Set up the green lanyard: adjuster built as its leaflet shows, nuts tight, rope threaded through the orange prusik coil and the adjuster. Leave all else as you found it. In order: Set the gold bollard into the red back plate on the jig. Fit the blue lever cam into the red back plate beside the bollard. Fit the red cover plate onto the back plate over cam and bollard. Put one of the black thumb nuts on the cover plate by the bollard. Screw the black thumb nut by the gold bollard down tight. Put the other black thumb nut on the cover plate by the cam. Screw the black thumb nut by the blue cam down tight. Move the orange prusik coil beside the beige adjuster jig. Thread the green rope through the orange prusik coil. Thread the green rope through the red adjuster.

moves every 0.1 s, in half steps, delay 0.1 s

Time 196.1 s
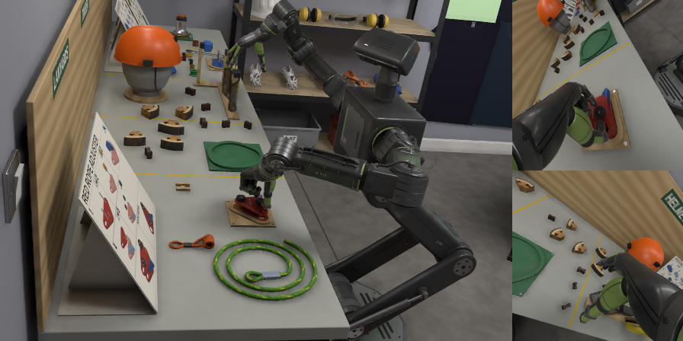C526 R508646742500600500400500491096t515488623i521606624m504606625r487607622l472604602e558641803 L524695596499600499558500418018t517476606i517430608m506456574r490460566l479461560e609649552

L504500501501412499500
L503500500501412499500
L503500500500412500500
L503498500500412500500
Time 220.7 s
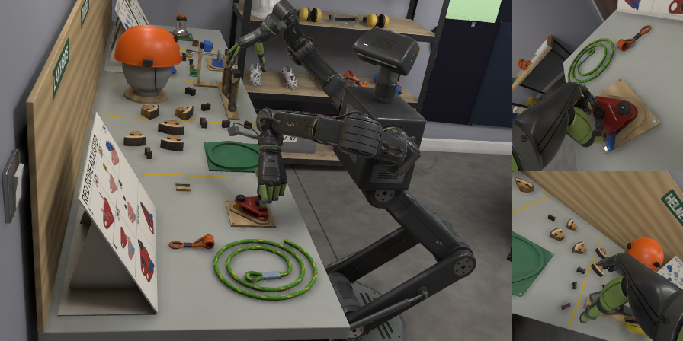C526 R508646743500600500400500491096t515488623i521606624m504606625r487607622l472604602e558641803 L525696598500600499470501595017t516476607i517430608m506456574r490460566l478461560e572626577

L499496501500416500500t501495500i501505500
L500502500500458500500
Li501506500
Li500500499
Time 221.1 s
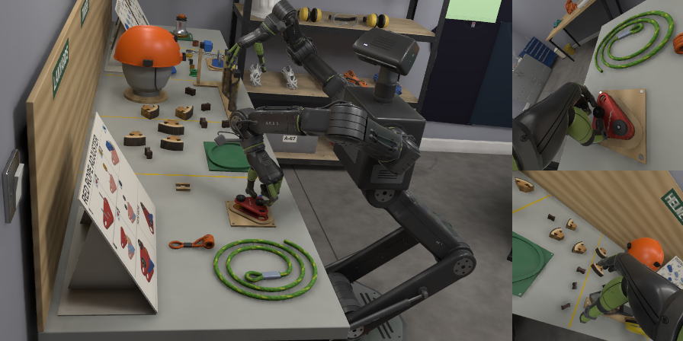C526 R508646742500600500400500491096t515488623i521606624m504606625r487607622l472604602e558641803 L524696598500600499428501570012t517472607i518433608m506456574r490460566l478461560e568626580

Lt500499500
Lt500499500
L503500500500524500500t500497500
L504500498500566500500t500497500
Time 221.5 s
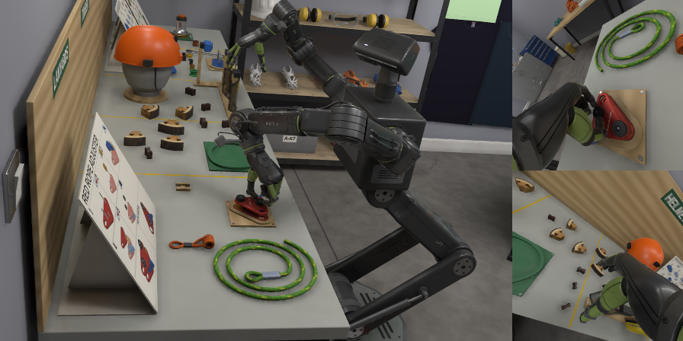C526 R508646743500600500400500491096t515488623i521606624m504606625r487607622l472604602e558641803 L524696598500600499430501571010t517470607i517433607m506456574r490460566l478461560e568626580

L505500497500596500500t500498498i500504499m500500499r500500499l501499499e535486475
L507500495500606500500m500500498r500500498l501499498
L505500494500608500500t500498498
L504500493501608501500t500497499i501504499m500500498r500499498l500500498e571508445
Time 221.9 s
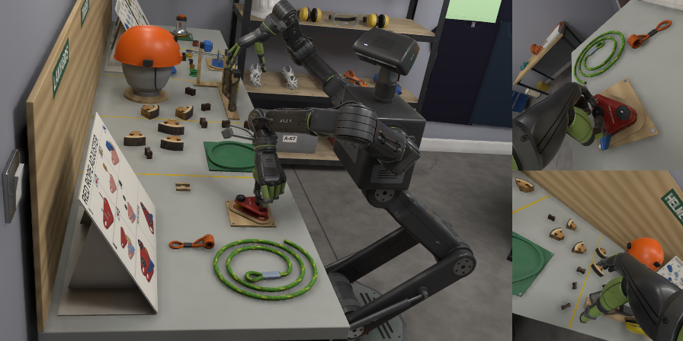C526 R508646743500600499400500491096t515488623i521606624m504606625r487607622l472604602e558641803 L525696598501600499492501600009t518470606i517434607m506456573r490460565l479460559e578625573

L503500494501608501500t500496499m500500498r500499498e580532435
L503500494501608501500t500495499e589564424
L503500494501608501500t500494498i500504499l500500499e595584427
L501500493500608503500m500500499r500500499
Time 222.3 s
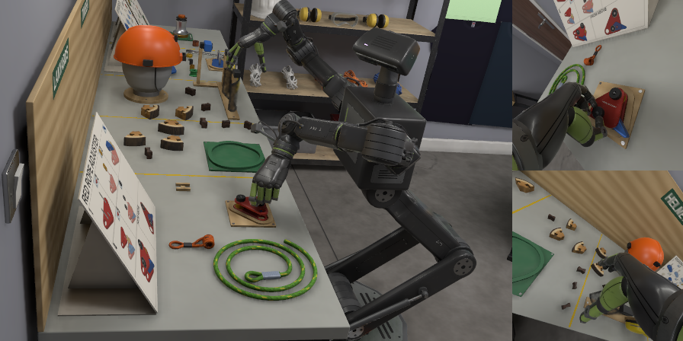C526 R508646743500600499400500491096t515488623i521606624m504606625r487607622l472604602e558641803 L525696597500600499567500575009t518470606i518434607m506456571r490459563l479461557e596635558

L500500494500604503500
L498500496501596501500
L498500496501592501500
L498500496501588501500
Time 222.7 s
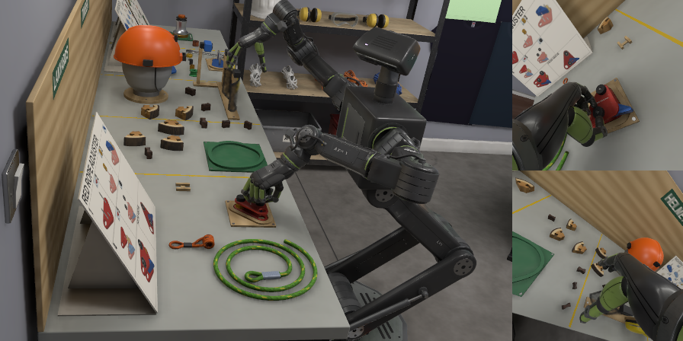C526 R508646742500600500400500491096t515488623i521606624m504606625r487607622l472604602e558641803 L525696597499600498600501510009t518469606i517434607m506456570r490459562l478460556e612648552

L497500497501584501500e518512498
L497498497503584500500i501505498
L497498497503586500500e484510499
L496498499503580500500e467518500
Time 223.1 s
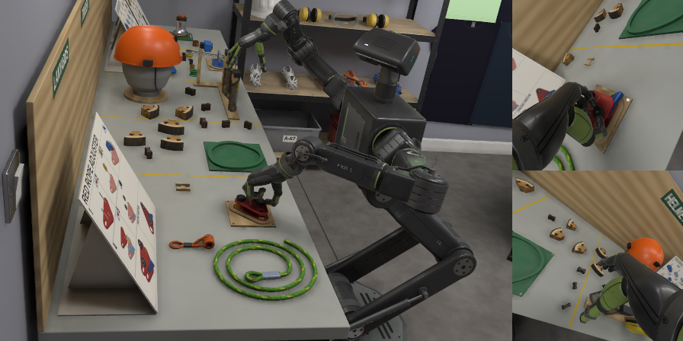C526 R508646742500600500400500491096t515488623i521606624m504606625r487607622l472604602e558641803 L525696596499600498586500449009t518469606i517434607m506456570r490459562l478460556e613650551

L497498500503550500500
L499498499503518500500t499493497i501507497m500500499r500500499l500500499
L500498500
L500498500500500500500
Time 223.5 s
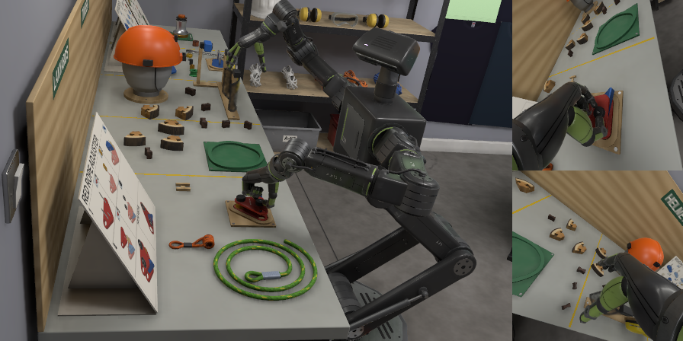C526 R508646742500600500400500491096t515488623i521606624m504606625r487607622l472604602e558641803 L524696596499600499567501425009t518469606i517434608m506456569r490459562l478460556e610652552

L500498500500504500500t500491496i502509496m500500499r500499499l501499499
L499498499500518500500m500500498r500499498l501499498
L499498499500534500500t500490496i502510496m500500497r500500497
L499498501500544500500i501511495m500500497r500499497l500499498
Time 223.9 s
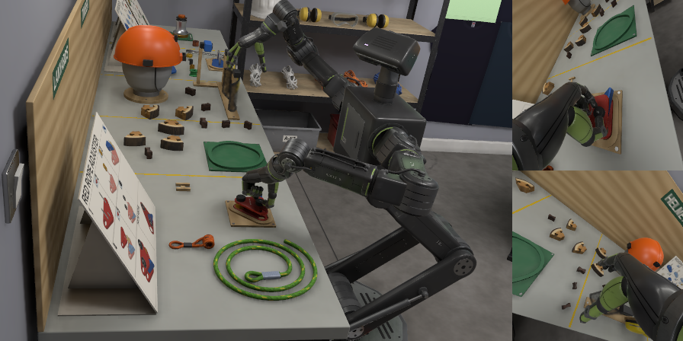C526 R508646742500600500400500491096t515488623i521606624m504606625r487607622l472604602e558641803 L524696596498600499560500420009t518469606i518434608m506456568r490458560l479460554e607652552

L499498501500546500500t500489495m500500497l500499498
L499498501500546500500t500488494i502512494m500499498
L499498501500546500500
L499498501500546500500t501487494i503513493m500499500
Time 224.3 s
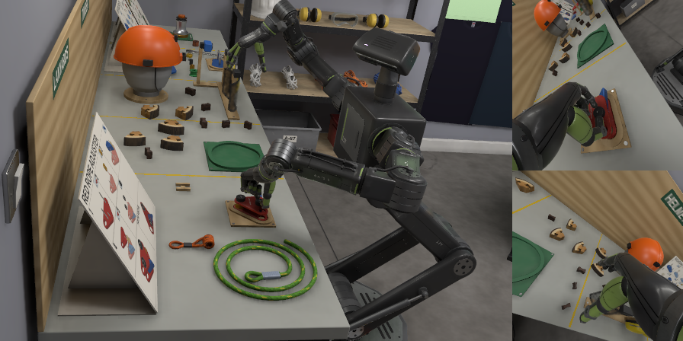C526 R508646742500600500400500491096t515488623i521606624m504606625r487607622l472604602e558641803 L524696596499600499530500405009t518469606i517434608m506456564r490458558l478458552e599651554

L499498501500546500500i503514493m500500501l500501501
L499498501500546500500t501486493e460490515
L499498501500546500500t501485493i502515492
L499498501500546500500
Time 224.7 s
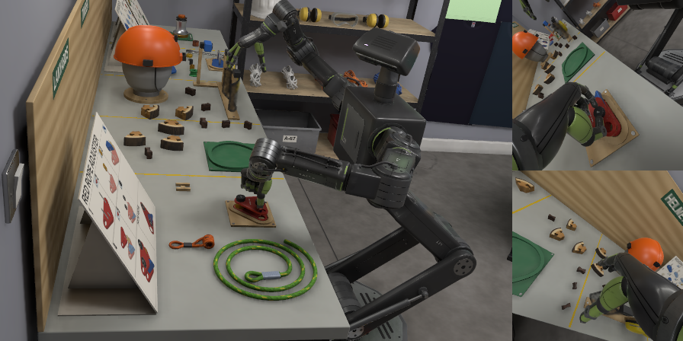C526 R508646742500600500400500491096t515488623i521606624m504606625r487607622l472604602e558641803 L523696597499600500497499400009t518469607i518434608m506456565r490458558l478459553e591650556

L499498501500542500500t501484492i502516492
L500498500500528500500t501483491i503517491l500499499
hold
hold
